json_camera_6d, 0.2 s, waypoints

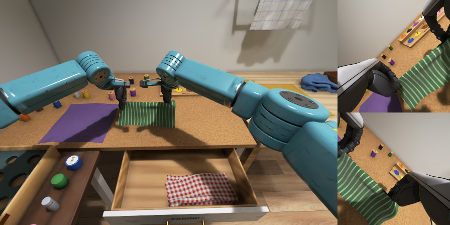R -7 -43 618, 0 76 65, -1 -65 76, 0, tips 9 51 121, 22 50 125, 4 63 124. L -192 -40 616, 0 76 64, 0 64 -76, 0, tips 20 -44 121, 20 -61 124, 6 -47 126. Base. Head 0 40. Camera 1260, 0 -76 -64
{"right": {"position": [-0.007, -0.043, 0.618], "rotation": [-1.000, 0.005, -0.007, -0.009, -0.646, 0.763], "gripper": 0.000, "thumb": [0.009, 0.051, 0.121], "index": [0.022, 0.050, 0.125], "middle": [0.004, 0.063, 0.124]}, "left": {"position": [-0.192, -0.040, 0.616], "rotation": [1.000, -0.006, 0.000, 0.004, 0.644, -0.765], "gripper": 0.000, "thumb": [0.020, -0.044, 0.121], "index": [0.020, -0.061, 0.124], "middle": [0.006, -0.047, 0.126]}, "base": [0.000, 0.000, 0.000], "head": [0.000, 0.700]}

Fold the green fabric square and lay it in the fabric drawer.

{"right": {"position": [-0.005, -0.058, 0.597], "rotation": [-1.000, 0.006, -0.005, -0.007, -0.646, 0.764], "gripper": 0.000, "thumb": [0.019, 0.072, 0.110], "index": [0.019, 0.031, 0.116], "middle": [0.004, 0.055, 0.121]}, "left": {"position": [-0.192, -0.056, 0.595], "rotation": [1.000, -0.006, 0.004, 0.007, 0.644, -0.765], "gripper": 0.000, "thumb": [0.019, -0.064, 0.111], "index": [0.020, -0.046, 0.118], "middle": [0.005, -0.037, 0.119]}, "base": [0.000, 0.000, 0.000], "head": [0.001, 0.700]}
